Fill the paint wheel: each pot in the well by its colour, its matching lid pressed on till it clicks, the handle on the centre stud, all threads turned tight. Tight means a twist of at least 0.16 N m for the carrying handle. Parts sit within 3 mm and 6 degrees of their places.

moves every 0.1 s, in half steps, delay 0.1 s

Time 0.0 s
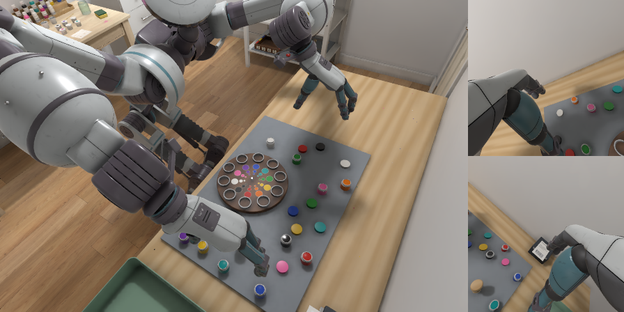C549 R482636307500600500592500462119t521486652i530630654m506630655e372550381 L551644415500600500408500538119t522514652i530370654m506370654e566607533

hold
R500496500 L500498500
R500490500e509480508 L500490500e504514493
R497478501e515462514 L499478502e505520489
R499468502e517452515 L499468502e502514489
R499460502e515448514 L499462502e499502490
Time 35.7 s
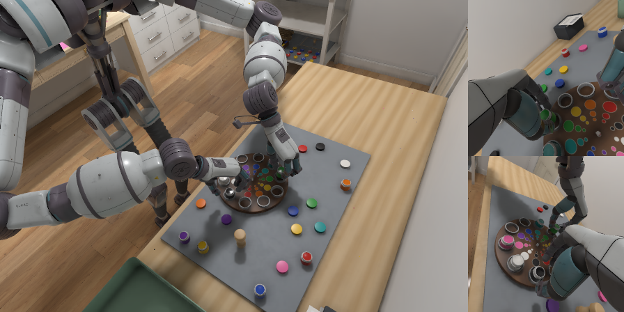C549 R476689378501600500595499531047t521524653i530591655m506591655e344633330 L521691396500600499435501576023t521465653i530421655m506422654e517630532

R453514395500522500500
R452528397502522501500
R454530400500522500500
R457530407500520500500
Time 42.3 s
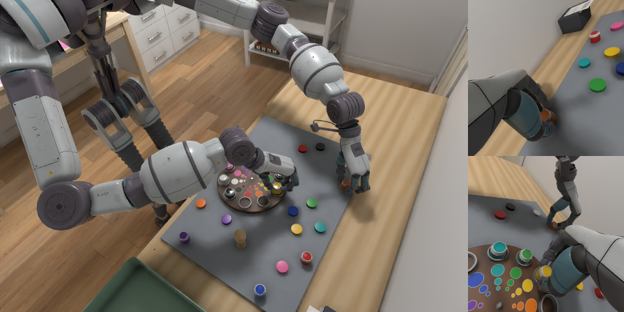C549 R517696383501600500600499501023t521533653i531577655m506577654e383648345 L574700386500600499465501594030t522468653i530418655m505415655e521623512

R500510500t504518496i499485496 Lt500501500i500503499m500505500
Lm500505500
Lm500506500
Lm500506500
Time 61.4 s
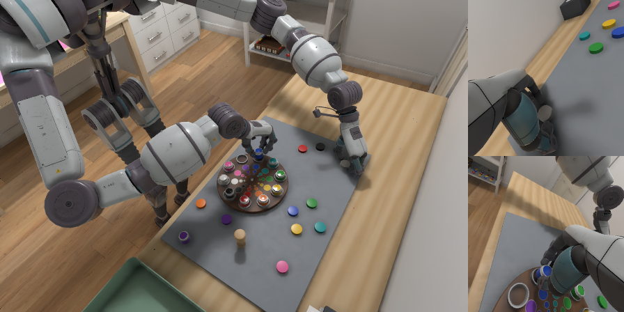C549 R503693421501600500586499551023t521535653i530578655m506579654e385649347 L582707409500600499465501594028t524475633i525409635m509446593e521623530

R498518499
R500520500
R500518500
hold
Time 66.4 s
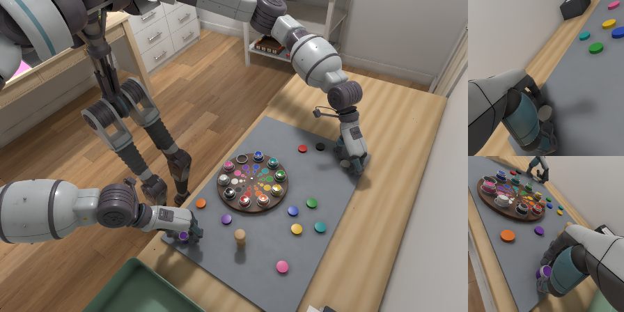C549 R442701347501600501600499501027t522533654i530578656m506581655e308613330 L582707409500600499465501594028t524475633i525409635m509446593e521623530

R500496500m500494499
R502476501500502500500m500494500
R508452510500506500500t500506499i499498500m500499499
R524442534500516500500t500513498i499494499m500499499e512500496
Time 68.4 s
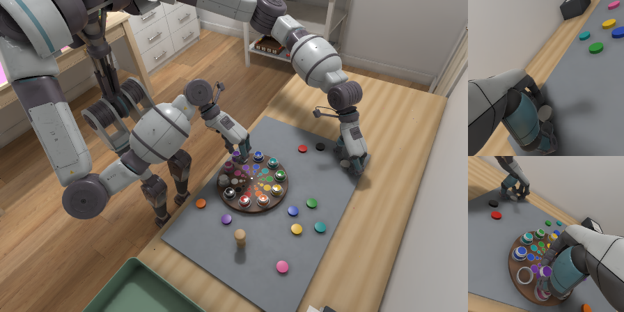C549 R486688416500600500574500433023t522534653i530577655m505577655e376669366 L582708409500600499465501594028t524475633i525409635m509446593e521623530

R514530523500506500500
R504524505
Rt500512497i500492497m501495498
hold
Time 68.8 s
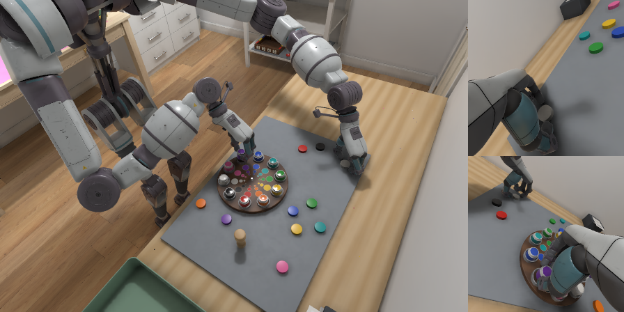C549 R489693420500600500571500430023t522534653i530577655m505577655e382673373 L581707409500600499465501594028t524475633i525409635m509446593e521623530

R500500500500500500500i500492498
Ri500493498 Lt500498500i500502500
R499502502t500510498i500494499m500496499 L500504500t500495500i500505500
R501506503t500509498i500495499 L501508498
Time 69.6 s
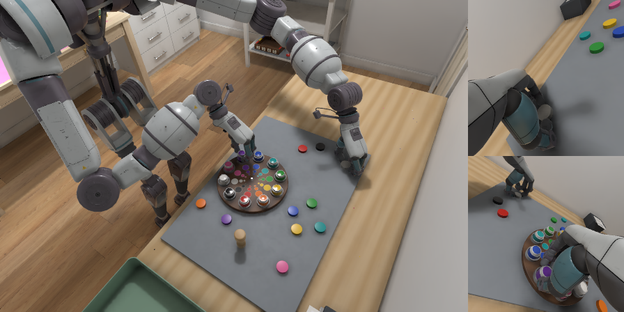C549 R489696420500600500571500430024t521533653i530577654m506577655e381673374 L582708409500600499465501594019t524469633i525415635m509446593e521623529

Rm500496498 Lt500497500
Lt500501500i500501500
Rt501508498 L500508504t500499499i500502499m500500498
Ri500495498 Lt501498498i501503498m500501496
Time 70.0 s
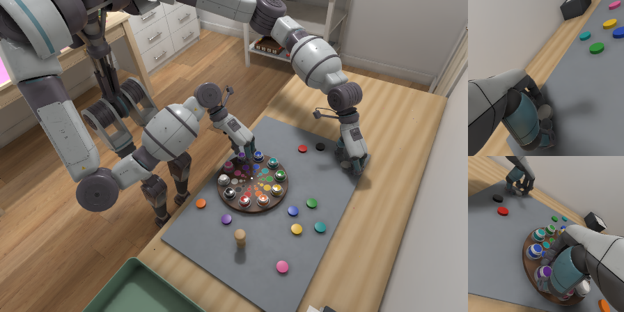C549 R489697420500600500571500430024t521533654i530578655m505577655e380674374 L582708409500600499465501593018t524469634i525416635m509446593e521623529

Rt501506499i500496499m500497499
Rt500502500i500499500m500499500 Lt500497499i500504499m500500496
R500498500t500499500i500501500m500501500 Li500504500m500500496
Lm500500496
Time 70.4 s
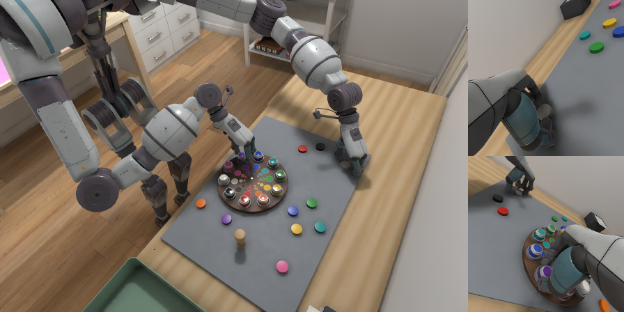C549 R489697420500600500571500430025t521533654i530578655m505578655e380674374 L582708409500600499465501594015t525467632i526417634m509446588e521623529

Rt500499500i500501500m500501500 Lm500500496
R502500501t500499500i500501500m500501500 Li501505499m500500496
Rt500497500i500503500m500503500 L498502503
Rt500494500i500508500m500508499 L491482504502498501500m500500496
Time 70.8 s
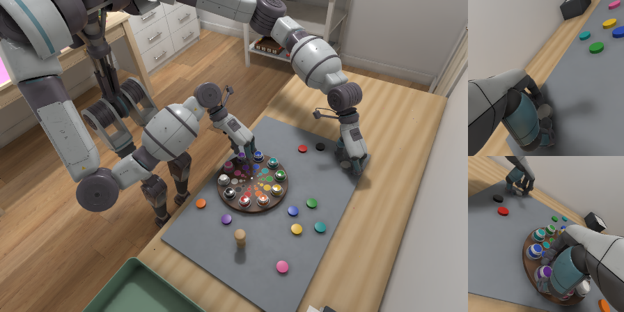C549 R489697421500600500571500430028t521531654i530580655m505580655e380674374 L582708409500600499465501594015t524467633i526417634m509446583e521623529

R501496498t500492500i500510500m500511499 L477458500500496500500e508474524
R497476493500496500500i500509500m501509500 L445446494500492500500
R493460481500492500500t501498500e502480471 L410456489500488500500m500498499
R488462452500482500500i500502500e478468441 L388476487502486501500
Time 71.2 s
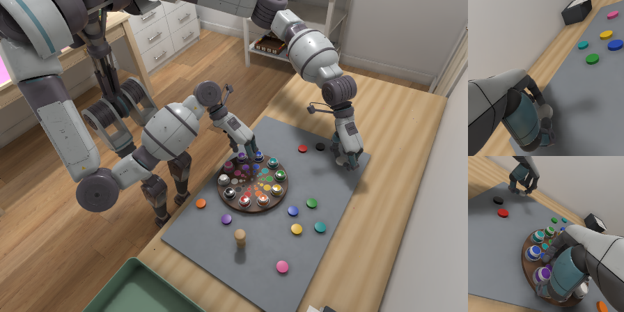C549 R489694420500600500573500431046t521524654i530590655m506591655e380673374 L574700408500600499461501592015t524467633i526417635m509446579e522619534

R482472423500472500500e449456419 L386482486500484500500
R478486404500466500500t500501500e425448408 L386486483500484500500
R474496401502464501500e415442409 L385488484502484501500
R474502401502464501500e411436416 L385488484501484503500
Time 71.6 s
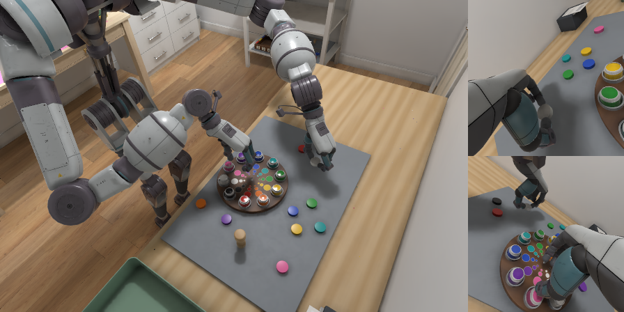C549 R485689404500600499585500447047t522524654i530591655m506591655e372665359 L550697405501600499450501587016t524467633i526417635m509444579e521621541

R477500401501464498500e412430422 L387486484499484502500
R477504401501464498500 L386488486502486501500
R475506400503464499500 L385490484502486501500
R477504398503466499500 L386486483500486500500
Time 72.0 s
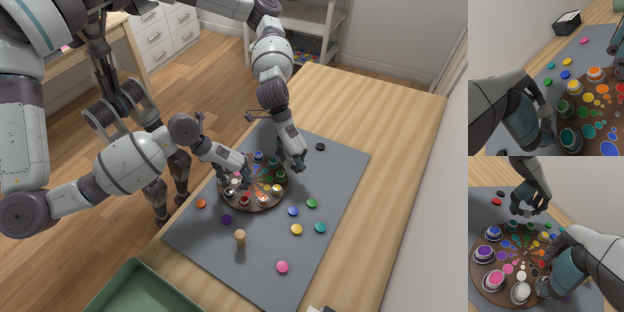C549 R480690382500600499596500474046t522525654i530591655m506591655e350648340 L523693402500600499440501580016t524467633i526417635m509444579e517628539

R475508400503466499500 L385490484502484501500
R477514408500468500500 L386490486502484501500e484536457
R481520422500472500500 L385488484502484501500e485536448
R490528449501480498500 L385488484502486501500e481540441
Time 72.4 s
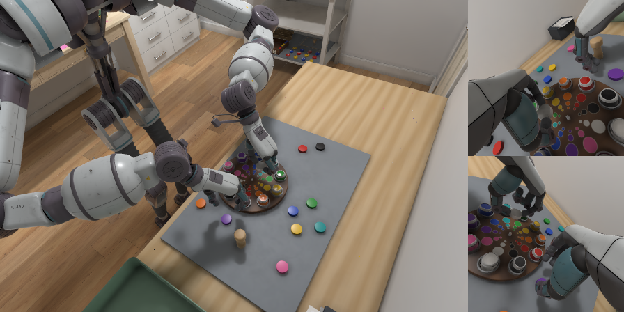C549 R475692363500600499600500496046t522525654i530591655m506591655e339635332 L500690399500600498431501572016t524467633i526417635m509444579e514636532

R494534475 L386494486502486501500e474546436
R498522492 L394496485503486499500e470544434
R498510499500500500500 L404506487503488499500e468542438
L434520489503492499500e474536458
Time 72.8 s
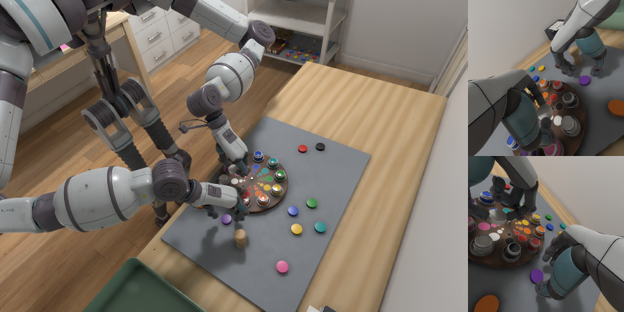C549 R474696360501600500600499500046t522525654i530591655m506591655e337634332 L478690397500600499424501565016t524467633i526417635m509444579e508646519

L465532495502496501500e481526481
L489524498500498500500e492512495
hold
L500502500
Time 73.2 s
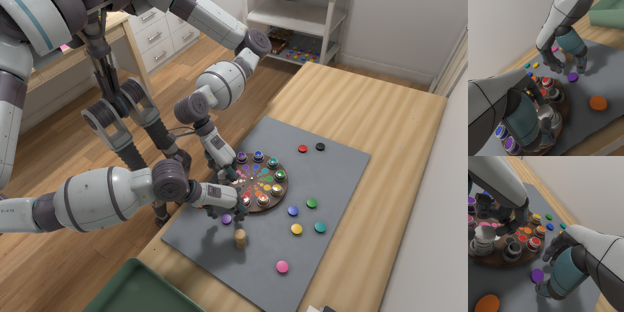C549 R474697360501600500600499500046t522525654i530591655m506591655e337634332 L473694396500600499423501563016t524467633i526417635m509444579e505649517

R500500500
hold
Rt500496500i499506501m500495497
Rt500485502i497518502m500479484
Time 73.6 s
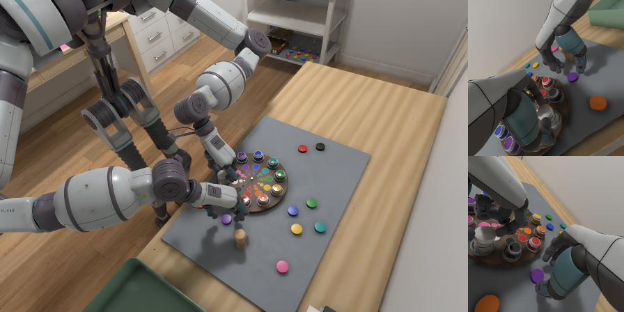C549 R474697360501600500600499500047t521524654i530593655m506590654e337634332 L473694396500600499423501563016t524467633i526417635m509444579e505649517

Rt499472501i494526501m501467463
Rt500468498i493530497m502471453
Rt500477496i495520496m502485461
hold
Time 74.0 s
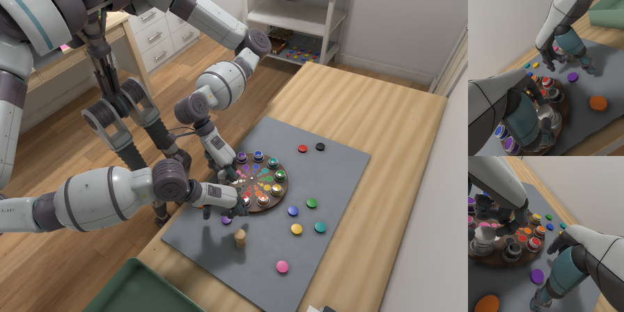C549 R474697360501600500600499500076t521493654i523624655m508555610e337634332 L473694396500600499423501563016t524467633i526417635m509444579e505649517

Rm501498492
Rm500501494
hold
hold
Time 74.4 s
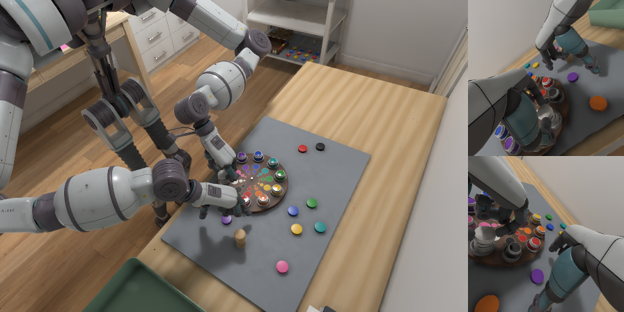C549 R474697360501600500600499500085t521486652i522629653m509554594e337634332 L473694396500600499423501563016t524467633i526417635m509444579e505649517

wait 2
Rt501507502i500498501 L501508503
Rt500511502i499494502 L501516503
Rt500513501i499491501 L501518503
Rt500512500i500490501 L500516500
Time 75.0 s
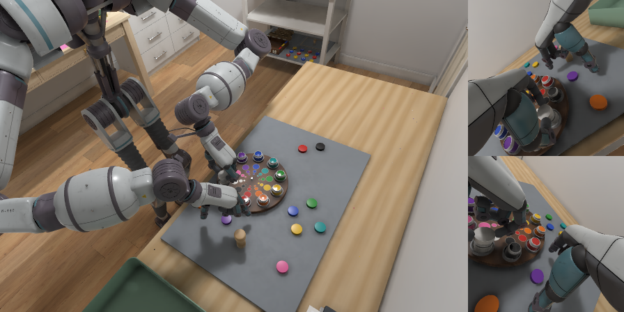C549 R474697360501600500600499500078t522492653i522626654m508555593e337634332 L473696396500600499423501563016t524467633i526417635m509444579e505650517

Rt500510500i500491500 L500514500
Rt500509500 L498514499
Rt500509499i500494499 L500510500
Rt500509493i500492499
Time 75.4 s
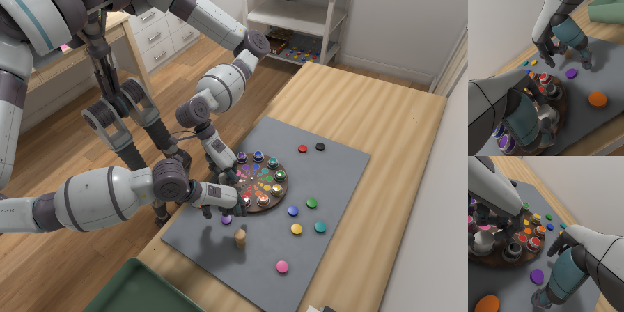C549 R474697360501600500600499500057t521506654i521613655m508555593e337634332 L473699396500600499423501563016t524467633i526417635m509444579e504651518

Rt501511486i500491496
Rt502509484i501491491
Ri502491486
Rt501504493i503491485
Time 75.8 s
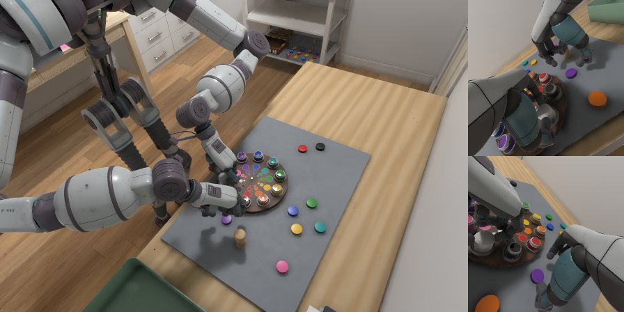C549 R474697360501600500600499500035t523521638i522599648m508555593e337634332 L473699396500600499423501563016t524467633i526417634m509444579e504651518

Rt501505496i499501504
Rt501506497i499501508m500500496
Rt500500499i501498494m500499500
R500504500t500497503i501498496
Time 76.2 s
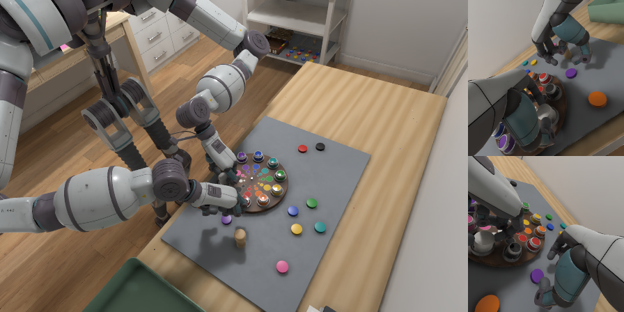C549 R474697360501600500600499500029t524526633i522597647m508555592e337634332 L473699396500600499423501563016t524467633i526417634m509444579e504651518

R501526498t499499503i500498498m500500499
R501550498t500503499i500498500m500500496
R500558500 L500504500
R500548500500500500500m500500496
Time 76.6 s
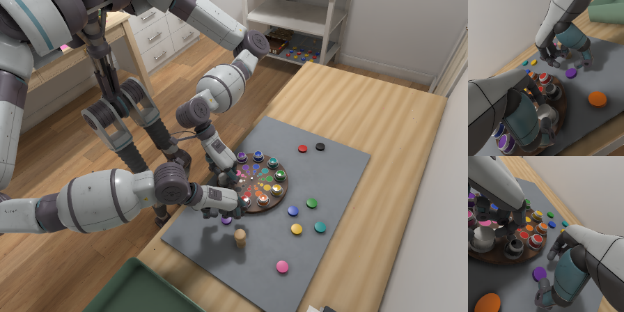C549 R474702360501600500600499500027t524526635i523592642m508554590e337636333 L473699396500600499423501563016t524467633i526417634m509444579e504651518

R500528500t500502499i500498497m500500496
Rt500497500i500502495m500500505
Ri500501496
hold
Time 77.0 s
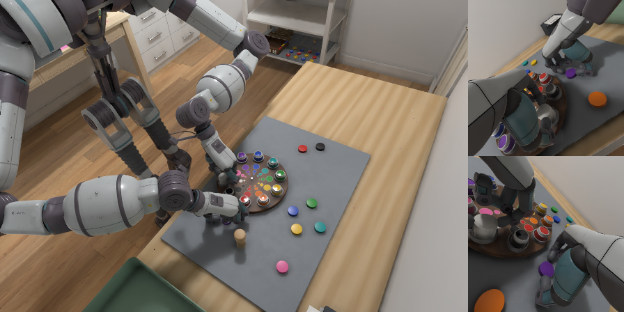C549 R474708360501600501600499500025t524527633i524591636m508554589e337639334 L473699396500600499423501563016t524467633i526417634m509444579e504651518

hold
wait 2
R501498498
hold
hold
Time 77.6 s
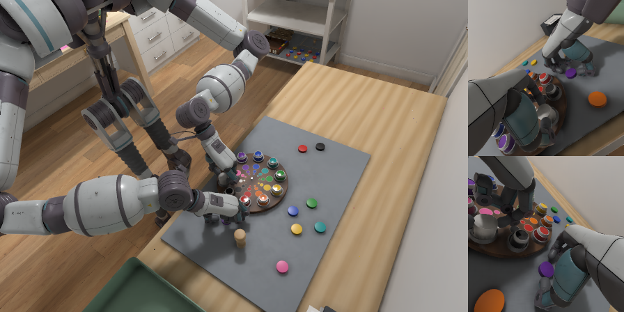C549 R474708360501600500600499500027t524525633i525591635m508554593e337639334 L473699396500600499423501563016t524467633i526417634m509444579e504651518

hold
R500506500t500503500i500497500 L500502500t500499500i500502499
R500510500t500505500i501495500 L500500500t500501500i500501500
R502510501 L500500500i500499500
Rt500503500i501495500 Lt500501500
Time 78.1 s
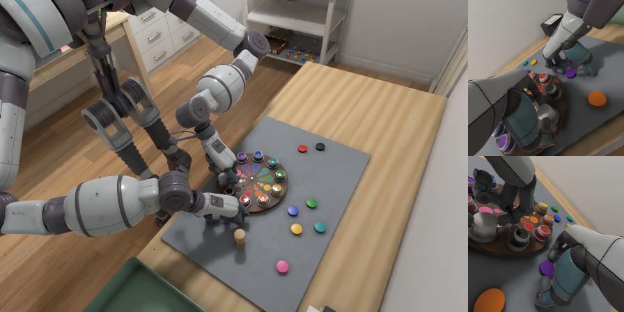C549 R474709360501600501600499500022t524528633i525588635m508554593e337639335 L473699396500600499423501563017t524468633i526417634m509444579e504651518

R500504500t500502500i500495500 Lt500501500i500499500
Rt500502500i500495500 L500500500t500502500i500499500
Rt500502500i500496500 Lt500506501i499495500m500500501
Rt500498500i500500501 L502496501t500507500i499492500m500501506
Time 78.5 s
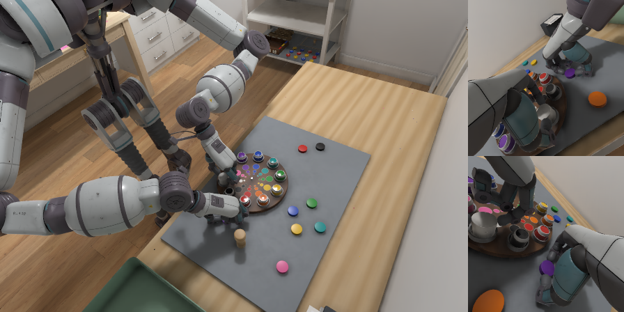C549 R475709360501600501600499500017t524531633i526584635m508554593e338639335 L473699396500600499423501563020t524469633i526415635m509444579e504651518

Rt500500499i500499499m500500499 L510476504500502500500t500505500i499494500m500502509
Rt500503499i500497499m500499496 L524458510500506500500m500502509e524470515
Ri500496499 L555462525500512500500m500500507e535452546
Rm500500496 L583478540500516500500m500499505e538444578
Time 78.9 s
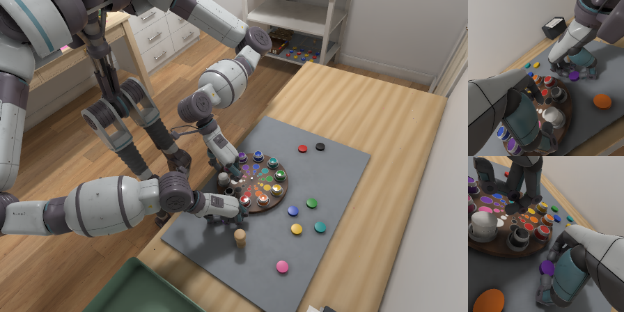C549 R475709360501600501600499500016t524532633i526583634m508554590e338639335 L476693398500600499425501566028t524476633i525408635m509446589e506648519

Rt500503499i500496499m500500496 L601496549500518500500e534442597
Rm500500496 L605506551499520502500e527442597
Rm500500496 L606508550499520502500e520442593
Rm500500496 L604510549499520502500e514444587
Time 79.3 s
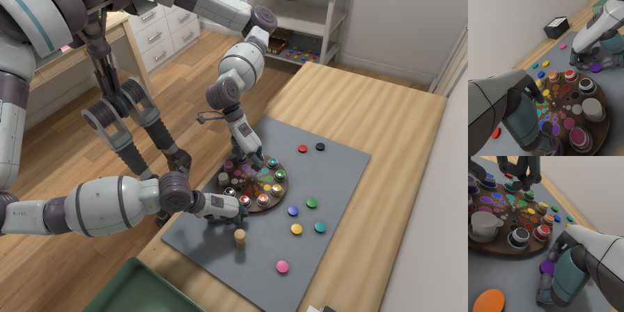C549 R475709360501600501600499500015t524533633i526582634m508553585e338639335 L497692407500600499434501575028t524476633i525408635m509445592e513636537

L604510549500520500500e511446577
Rm500501497 L604512549500520500500e509446569
L604512549499520502500
L604510549499520502500
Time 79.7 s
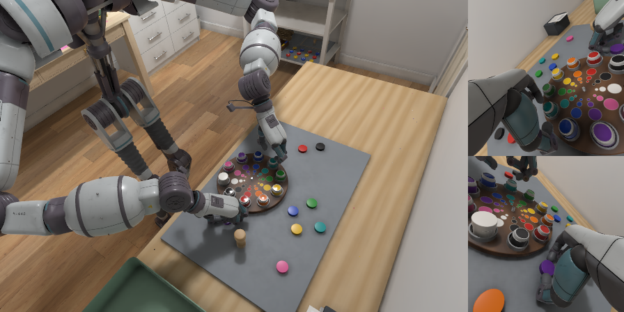C549 R475709360501600501600499500015t524533633i526583634m508554581e338639335 L518695417500600500446500584028t524476633i525408635m509445593e516625552

Rm500501498 L603514550499520502500
L601520549500520500500
L591532543500518500500
L573542534498516499500e505482508
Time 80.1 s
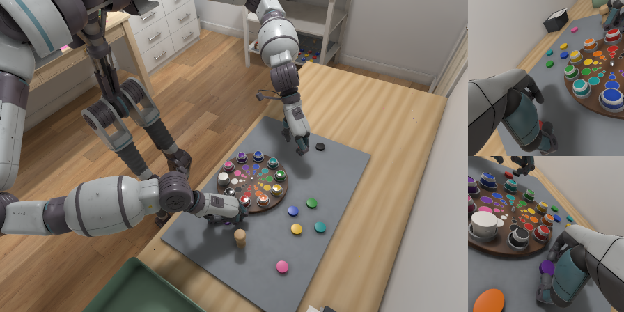C549 R475709360501600501600499500015t524533633i526583634m508555579e338639335 L539698427500600500459500591028t524476633i525408635m509445593e517616562

L546546521498510499500
L520544510500504500500
L502530501
hold
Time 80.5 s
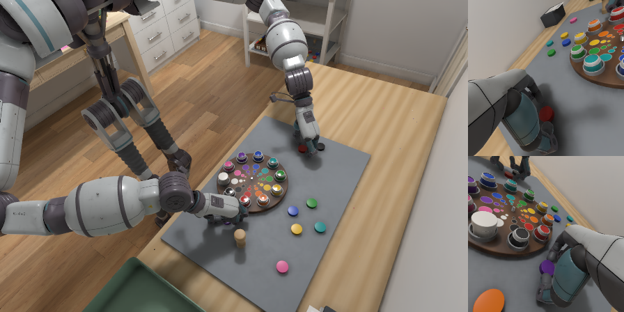C549 R475709360501600501600499500015t524533633i526583634m508555579e338639335 L547707431499600499465501594028t524476633i525408635m509445593e517615562

hold
L500500500
R500498500 Lt500498500i500501500
R501478503500502500500e503488492 L501506498t500495500i500504500
R503452507500504500500 L501508498
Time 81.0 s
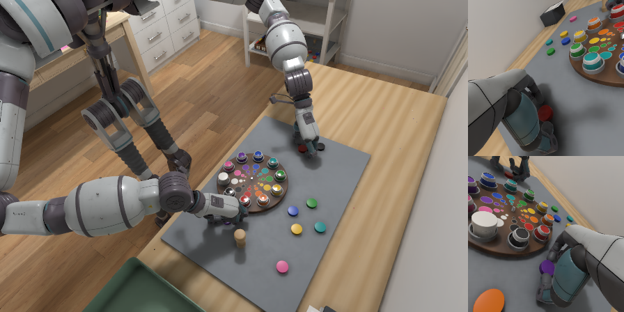C549 R474709360501600501600499500015t524533633i526583635m508555579e338639335 L547708431499600499465501593028t524475633i525408635m509445593e517616562

R507430523500512500500 L501508498t500496500i501504500
R509428546499518502500 Lt500497500i501504500
R514444572499522502500 L499506502i500504501
R519462590500524500500 Lt500498500i500504501
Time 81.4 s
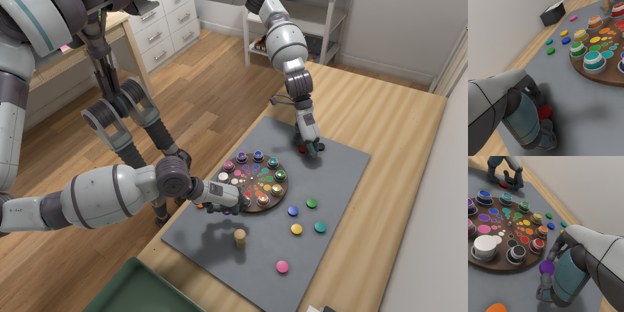C549 R476696366501600500600499491015t524533633i526583635m508555579e341640335 L548708430500600499464501593020t524469633i526414634m509445593e517616561

R522482601500524500500 Lt500498500i500504501
R525492603500524500500e566562546 Lt500497500i501504500
R524498605499522502500 Li501505500
R524498605499522502500 Lt500501500i500501500
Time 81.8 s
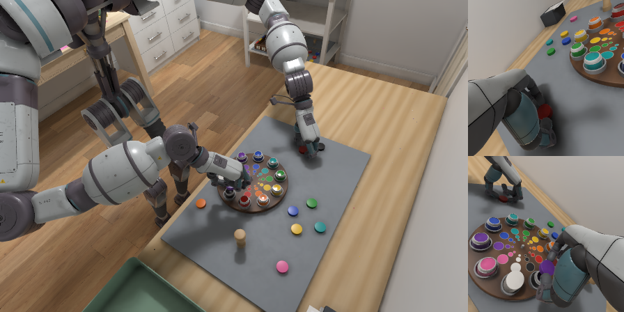C549 R480692384501600501597500476015t524533633i526583635m508555579e350649341 L548708430500600498464501593017t524467633i525415635m509445593e517616561

R523500606499522502500 Lt500499499i500503499m500501497
R522500604497524501500e578560572 Lt500498499m500501496
R522502596497522501500e572550569 Lt500497499i500504499
R519504583500518500500e563542565 Lt500497499m500500496
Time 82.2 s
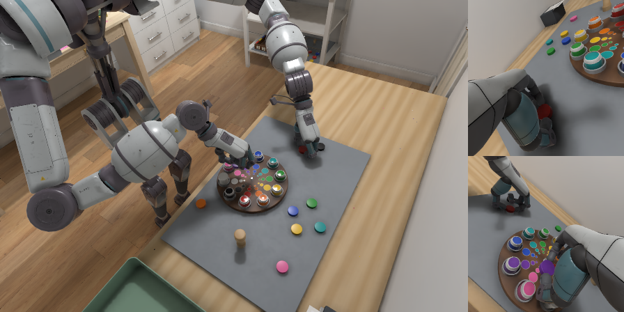C549 R484692405500600500592500460015t524533633i526583635m508555579e365662355 L548708430500600499464501593016t524467633i526416634m509446590e517616561

R514512561500512500500e542532550 Lm500500496
R508518536500508500500 Lm500500496
R504512517 Lm500500496
Lm500500496
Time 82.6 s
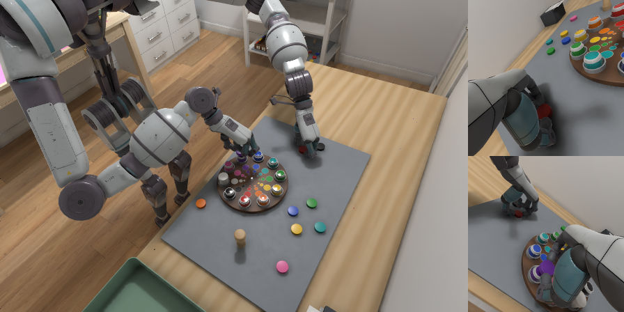C549 R488694419500600500587500451015t524533633i526583635m508555579e374669365 L548708430500600499464501593015t524467632i526416634m509446585e517616561

Lm500500496
R500502500
Lm500499498
hold
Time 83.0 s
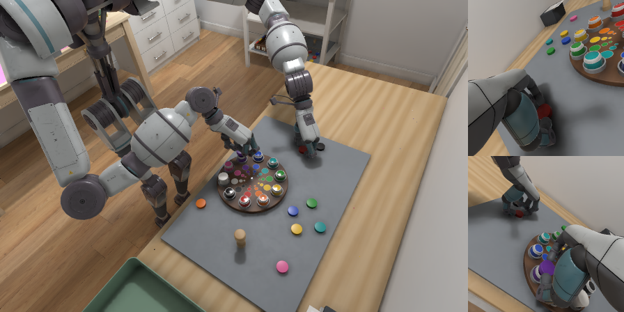C549 R488695419500600500587500451015t524533633i526583635m508555579e375670366 L548708430500600499464501593015t524467633i526416634m509446580e517616561

hold
R500502500
hold
hold
hold
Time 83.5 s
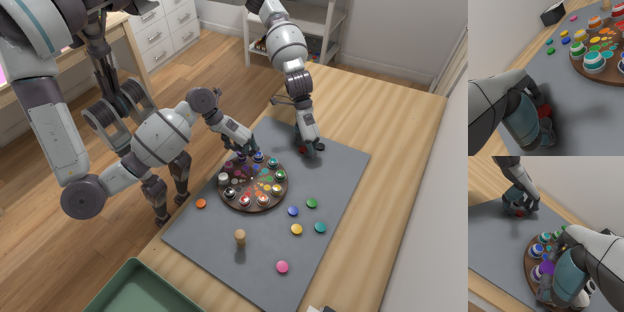C549 R488695419500600500587500451015t524533633i526583635m508555579e374670366 L548708430500600499464501593016t524467633i526416634m509445579e517616561

R500508500
R502516501
R500518500
R500516500
R500516500
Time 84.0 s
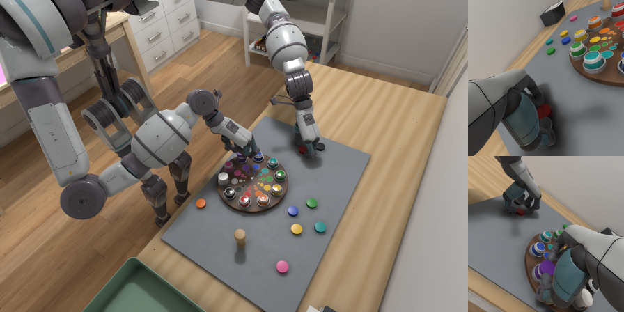C549 R488698419500600500587500451015t524533633i526583635m508555579e373671366 L548708430500600499464501593016t524467633i526416634m509445579e517616561

R502514501
R500510500
R500504500
hold
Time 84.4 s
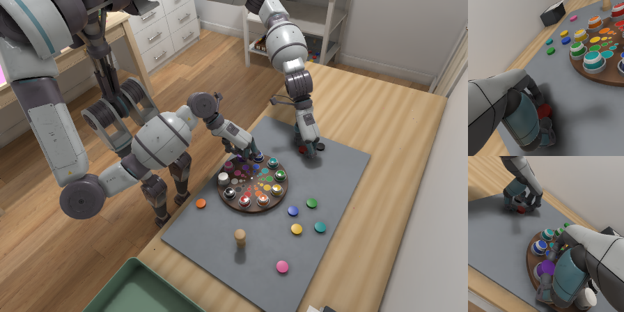C549 R488700419500600500587500451015t524533633i526583635m508555579e373671367 L548708430500600499464501593016t524467633i526416634m509445579e517616561

hold
R500500500499500502500t500501500i500498500
R500498500t501500500i500499500 L499500502
Rt500499500i500501500 L496478500
L491454492
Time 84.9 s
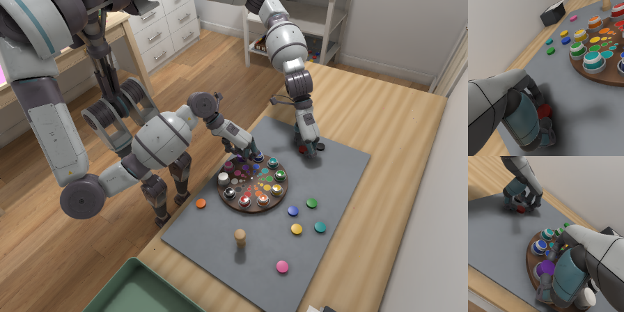C549 R488700419500600500587500451016t525533633i526583635m508555579e373671367 L547708430499600499464501593015t524467633i526416634m509445579e517616561

Rt500499500i500501500 L471438468
R499500502t500498500i500501500 L446444447t501497499i500504499m500499499e511494474
Rt500494500i500505499m500500501 L431460429e513508456
R499498497t500493501i499508500m500499507 L426476423e511520445
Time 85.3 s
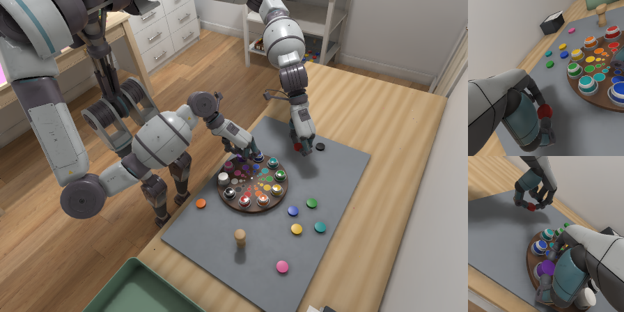C549 R488700420500600500587500451019t525531633i525585635m508555579e373671367 L540697423500600499464501593016t524467633i526417635m509444579e518614560

R491484487500498500500t500495500i499506500m500500507 L421490420e507530436
R479470473500494500500m500500507 L421490420e505530432
R459472448500488500500m500500507 L421492420e502532428
R440486427502484501500m500499506 L419496421e500534425
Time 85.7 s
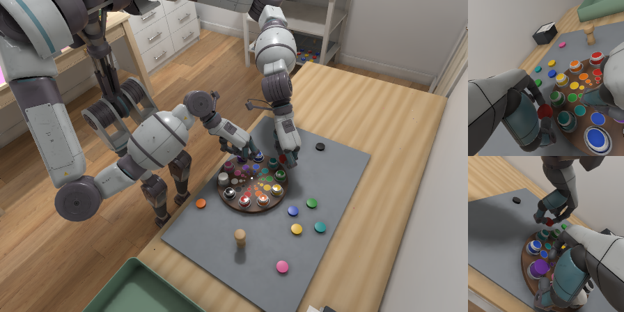C549 R485695416500600499589500454028t525525633i525592635m508555587e371669364 L524694407499600499464501593016t525467633i526417635m509444579e520619547

R428494412502482501500m500500505 L421494420e498532421
R428496408501482498500 L422492418e495530417
R430500409501482498500m500500501 L421492420e493528413
R429504413502482501500 L421496422e491528412
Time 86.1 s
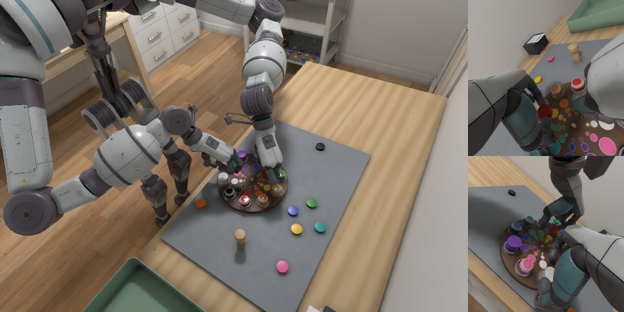C549 R471694398501600499594499465028t525525633i525592635m508555593e351658349 L507692390499600499464500593016t525467633i526417635m509444579e520626531

R429508413502482501500 L428494427
R433520415502482501500e398410452 L435498434
R445542430502484501500e416428469 L453508451
R461560450503486499500e440454486 L470516472
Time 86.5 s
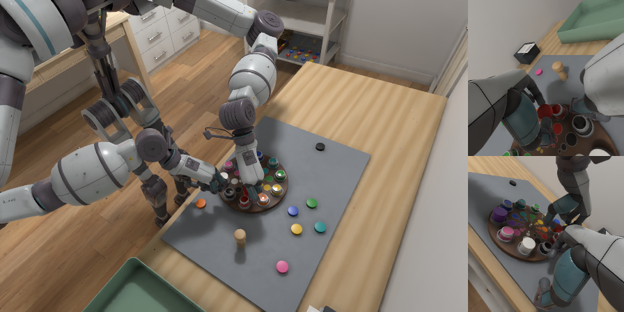C549 R456697381500600500597500478028t525525633i525592635m508554593e329641337 L493692376499600499465500594016t525467633i526417635m509444579e517631513

R478562475501490498500e467486500 L487514490
R494550491500496500500e487504506 L498504496
R500530500
hold
